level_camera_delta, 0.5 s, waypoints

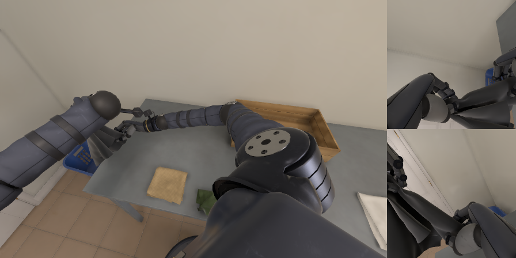R -339 527 413, -65 34 -68, -74 -10 66, 7, tips 16 40 121, 21 60 124, 4 64 124, -12 62 122, -28 64 109. L -367 381 379, -61 79 -8, 39 21 -90, 0, tips 19 -43 123, 22 -58 126, 4 -56 124, -13 -52 121, -27 -54 109. Base. Head -50 48. Camera 715, 0 74 67, 100 0 0

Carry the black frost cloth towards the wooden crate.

R492504491500500500503t499495502i500500501m500499501r500495500l500495500 L500500500t498486494i498512495m500503499 B500500500
